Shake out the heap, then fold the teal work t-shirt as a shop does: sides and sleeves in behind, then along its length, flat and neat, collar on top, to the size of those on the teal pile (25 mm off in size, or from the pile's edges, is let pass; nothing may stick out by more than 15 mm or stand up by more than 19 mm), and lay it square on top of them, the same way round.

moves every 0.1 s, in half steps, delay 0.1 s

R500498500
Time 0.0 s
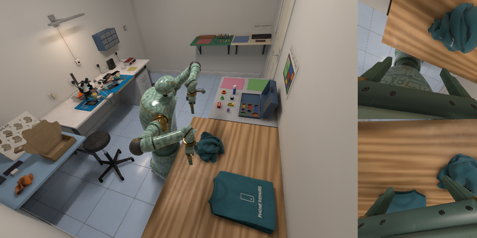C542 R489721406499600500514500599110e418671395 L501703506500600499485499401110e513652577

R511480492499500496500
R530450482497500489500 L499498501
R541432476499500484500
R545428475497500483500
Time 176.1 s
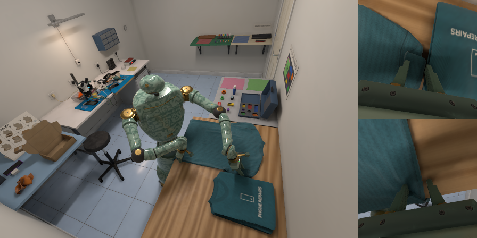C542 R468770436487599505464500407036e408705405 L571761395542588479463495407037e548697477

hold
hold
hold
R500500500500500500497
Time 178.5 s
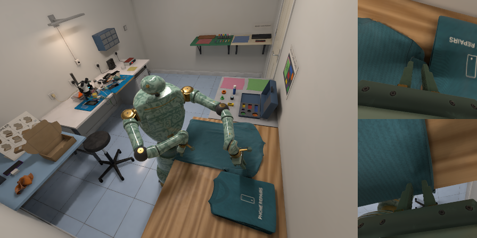C542 R470762441487599505464500407021e412701406 L573750398545588484465501406020e550692479

R490508482 L499520504
R493508482500500500511 L497522503500502500510
R493508482 L497522506500502500500e500504500
R492508483 L497522506
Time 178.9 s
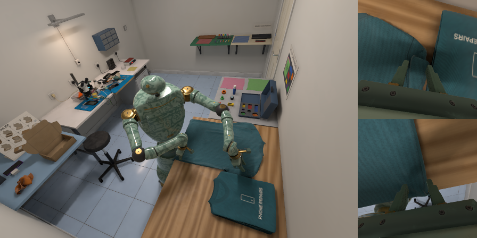C542 R469764437487599505464500407042e409701405 L573755399544588484464501407040e551694479

R494510489 L500522503
R499514496 L503526500
R500516500 L504526499
R500516503 L501528499
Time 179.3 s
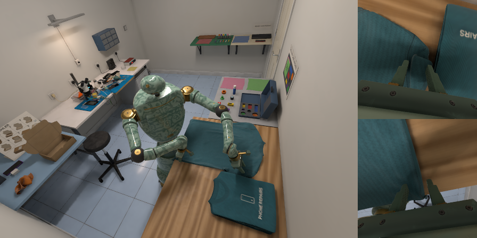C542 R468767435487599505464500407042e408703405 L573761399544588483464500407040e550697479

R500516503 L503526500
R499516501 L503524500
L503514500
R500502500 L500504500
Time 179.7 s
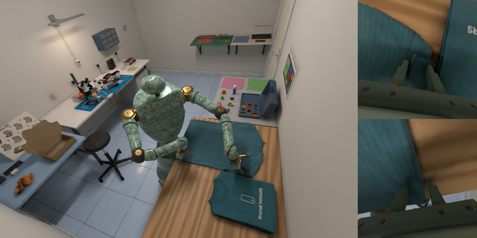C542 R468770435487599505464500407042e408704405 L574766399544588483464500407040e548699478

hold
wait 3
R499502501499500501494 L499498501500500500494
R500502503 L500498503
R501502504500500500494 L503500506500500500494
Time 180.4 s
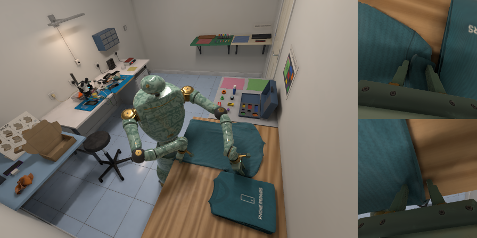C542 R468770435487599505464500407036e408704405 L574766399544588483464500407034e548699478

L503500506
R501502504500500500494 L501500507500500500494
R500502506 L501498507
R500502506500500500494 L503498506500500500494
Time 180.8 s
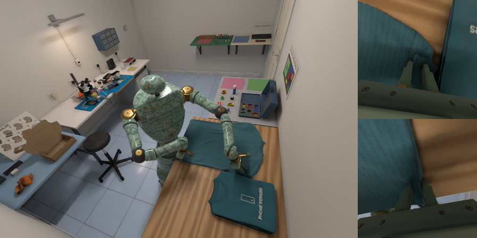C542 R468770436487599505464500407024e409705405 L574766400544588483464500407022e549699480

R500502506 L503498506
R500502506499500501494 L501500507500500500494
R503502508 L501500510
R503502508500500500496 L504500513500500500497
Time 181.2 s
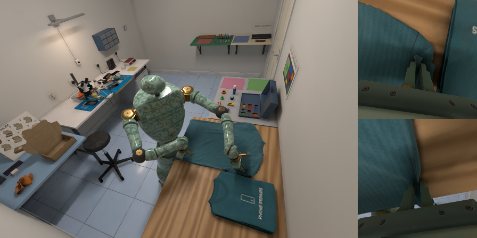C542 R469770437487599505464500407013e410705406 L575766401544588483464500407010e551699481

L503498508
R500502503500500500497 L500498503500500500497
R499502501
R499502501500500500497
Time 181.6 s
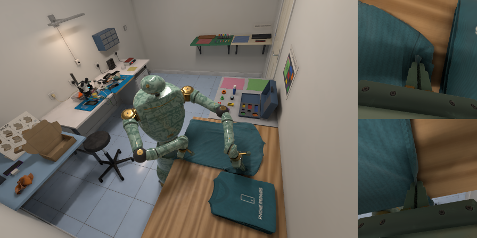C542 R469770438487599505464500407003e410705406 L575766403544588483464500407004e552699482

hold
hold
R499502501500500500504 L500500500500500500504
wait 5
R501494507 L501482504
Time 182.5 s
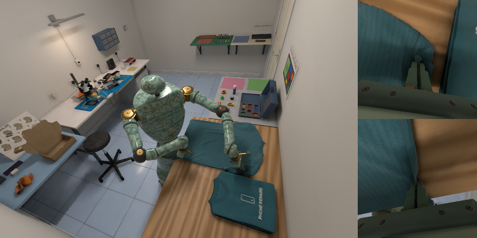C542 R469770438487599505464500407003e410705406 L575766403544588483464500407004e551699482

R504484513 L501464507
R504476516 L501458507
R504474516 L501458507
R504476516 L503460506
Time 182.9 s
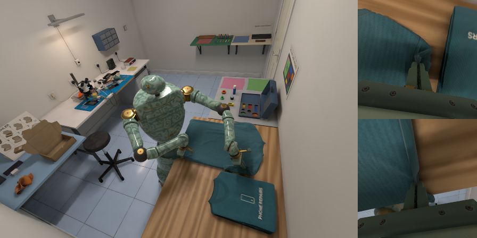C542 R470766441487599505464500407003e412703406 L576758404544588483464500407004e554695484

R506476514 L503458506
R506476514 L501460507e510474507
R504478516 L501462507
R503486511 L501476504
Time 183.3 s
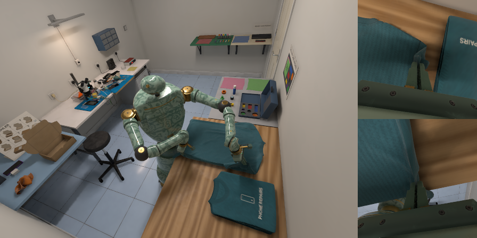C542 R471761444487599505464500407003e414701406 L576750405544588483464500407004e556690486

hold
hold
R499500499
hold
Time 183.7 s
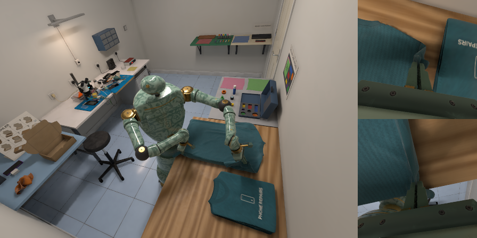C542 R471760444487599505464500407003e415700406 L576749405544588483464500407004e556690486

hold
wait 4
R507490518 L506486517500498500500
R513482535 L511474534
R515478544 L514470540
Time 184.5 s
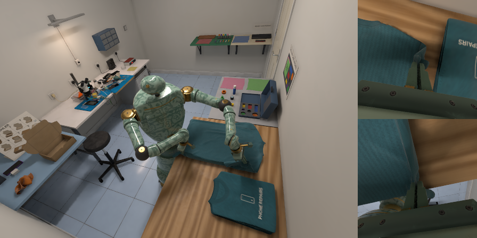C542 R472759447487599505464500407003e417700408 L577747407544588483464500407004e559688490

R515480541 L514474540499500501500
R513490535494500503500 L514488540493502504500
R511500531487500507500 L515502541484504507500
R511504531486498508500 L515506544482504510500
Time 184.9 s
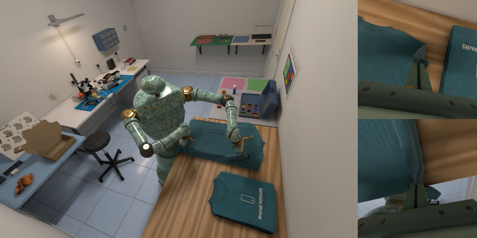C542 R475756455485599501464496407003e426698412 L580743416542588479463496407004e565687502

R511504531484498507500e548494534 L515506544482504510500
R510504530483498508500e548494537 L514508542482504507500
R510504527484498507500 L513506538482504507500
R506502517490500504500 L508502525489504506500
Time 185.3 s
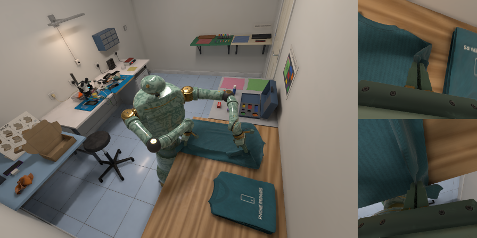C542 R478758461479597489466482407002e436696420 L584745425536587465461480410004e569689518

hold
hold
hold
hold
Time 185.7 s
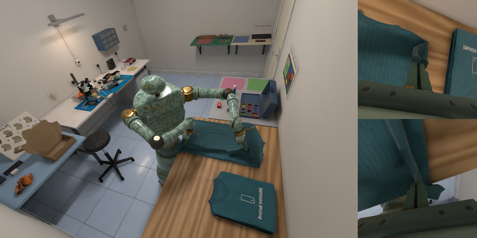C542 R478758463478597486466479408002e437696421 L585745427534586462460477411004e570689520

hold
hold
hold
hold
hold
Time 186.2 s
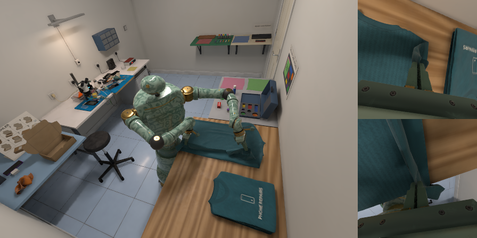C542 R478758463478597486466480408002e437696421 L585745427534586462460477411004e570689520

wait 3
R503506511493498504500 L507514521489502506500
R507514521487498507500 L513530541477506511500
R510516527484498507500 L518532552470508513500
R507514524484498507500 L517530548473508513500
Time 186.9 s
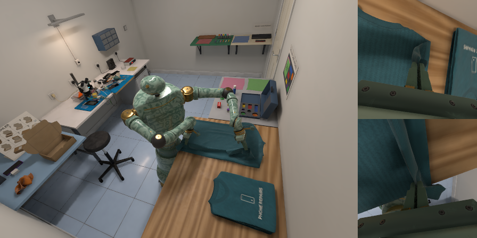C542 R479760466475595480468473409002e443695427 L587749433529583452459465416004e570691533

R506512517490498504500 L513530538483504508500
R504512513 L510530530
R503512508 L508532525
R503512508 L508532525
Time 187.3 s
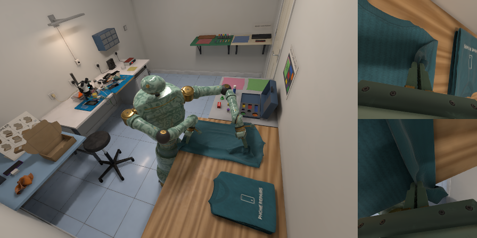C542 R481763469473593474470466411002e447696432 L590756441523579443459455421004e569692542

R501512510e500524508 L510530527
R501510510e496534507 L510528527
R500506506500502500500 L504518516
L500506506
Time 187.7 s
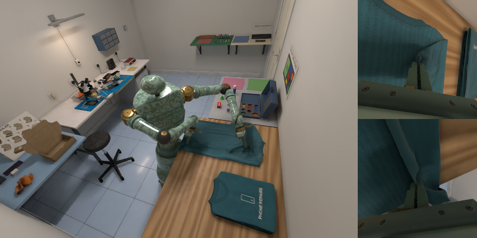C542 R481765471473593475470467411002e447701433 L592763446523579443459455421004e569693544

hold
hold
hold
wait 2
R501500504500498500500e497522506 L501502507500502500500
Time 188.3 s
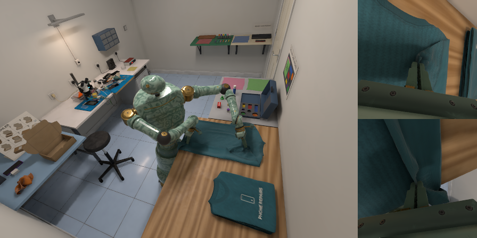C542 R481766471473593475469467411002e447701433 L592763446523579443459455421004e569693544

R504502510e494544511 L504506513
R504504513e493550516 L507508516
R503504514500500497510e493544516 L507506516500500500510
R503502514506502497500e491530506 L504502516
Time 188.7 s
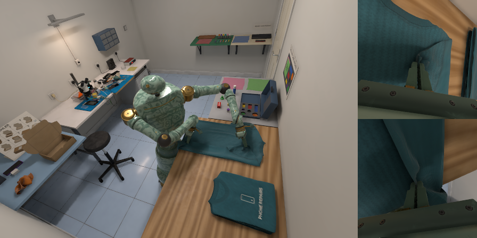C542 R483766473473593475469467411013e445711436 L594765449523579443458455421011e568693546

R503498511513502496513e490516496 L503500514500500500517
R504496510516502493500e487512490 L504498513
R504496513516500493500e487510490 L506496514
R504496516508500497500e499502499 L506492520
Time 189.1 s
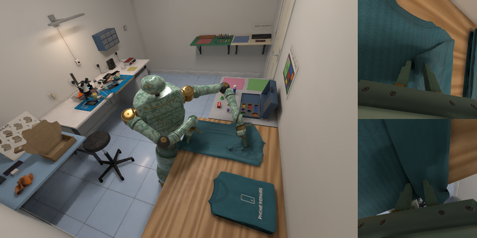C542 R484766476477596485467478408026e442714434 L595764452523579443458455421028e568692549

R506494517e510494507 L508488525
R507494518e513490510 L511488528
R507490516e511488509 L507484527
R508470503e508480500 L494462523
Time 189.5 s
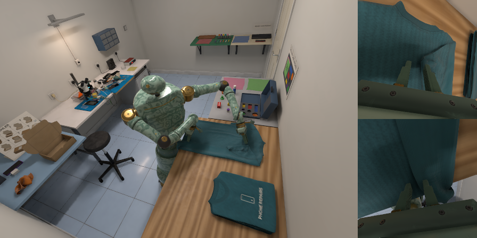C542 R485764480477596486467479408026e445712436 L597762458523579443458455421028e567690554

R510450490e504476493 L482438518
R510440484501500499500e501480493 L476426515
R509440480501500499504e500468486 L474430511501500499503
R507452465506500497500e492460469 L470446501513498496500
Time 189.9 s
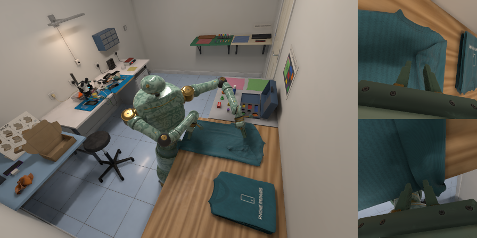C542 R487752477478597487467480408030e446706434 L592747462524579443458455421030e564685561

R504466451509500494503e479462453 L468460493523496492504
R502472442511502494500e471466448 L466466486527494487500
R500470441513502493504e463468449 L468466487528492486503
R502470442511500492500e462464453 L466466489528492486500
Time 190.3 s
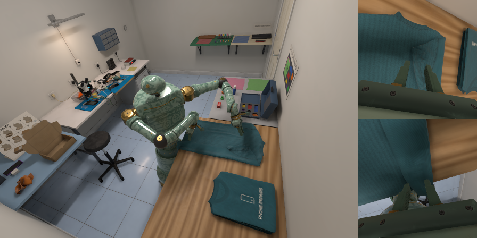C542 R488745465482598495466489407037e440698424 L585739460532586460459474412037e567686554

R500472443510500493503e465470459 L466464489528492486503
R500472443511502494500 L466466489530492487500
R503472446511502494500 L469466489527492487500
R502482467507500496500 L480478491517496492500
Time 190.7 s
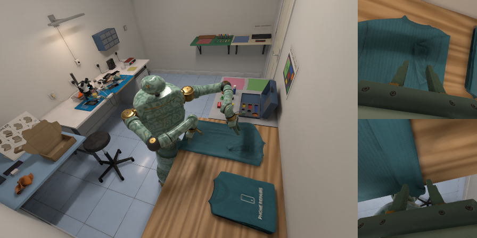C542 R489739452486599504465499406040e432693415 L578732458543588480463497407040e570686539

R499494490 L492492497506498497500
hold
hold
L510536493506508509497
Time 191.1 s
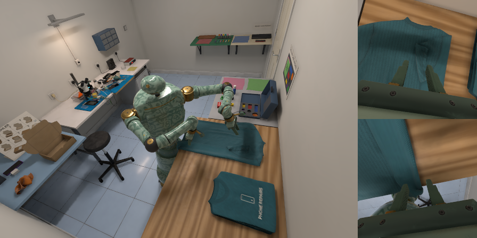C542 R489738451487599505465500406040e431693415 L577731457544588483464500407040e570686537

L518570487513514516500
L523584486514516517500
L521584485514518517495e500518477
L521582485513518518500
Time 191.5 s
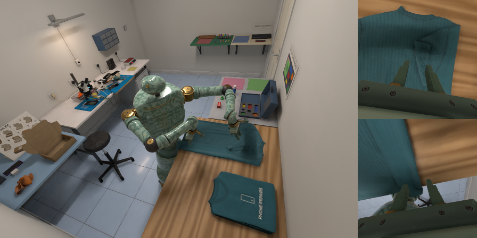C542 R489738451487599505465500406040e431693415 L581748454531594488453504412032e570690533

L520578486511516517500
L513560493506510509500
L504538499501504501500
L499528501
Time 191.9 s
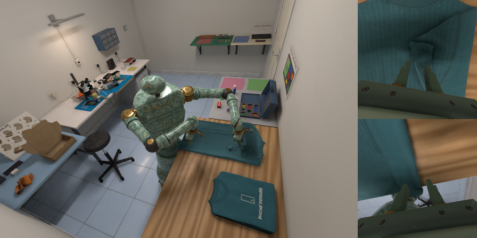C542 R489738451487599505465500406040e431693415 L584761452523597492446505416032e570695528

L499526501
L499528501
L499526501
L499514501
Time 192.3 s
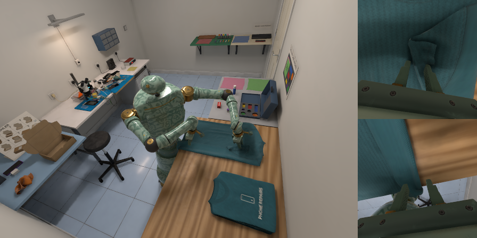C542 R489738451487599505465500406040e431693415 L584768452523597492446505416032e569697527

L500504500500500500494
L501502501
L503500506
L503500508500500500494
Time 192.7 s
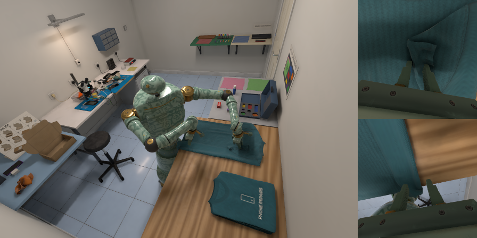C542 R488738451487599505465500406040e431693415 L584768452523597491446505416026e569697528

L504502507
L504500507500500500494
L506500509
L506500509500500500495
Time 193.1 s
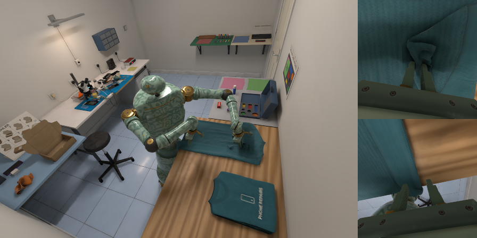C542 R489738451487599505465500406040e431693415 L585768454522597491446505416014e569697529

L506500509
L504500507500500500497
L501500504
L499500501501500499497
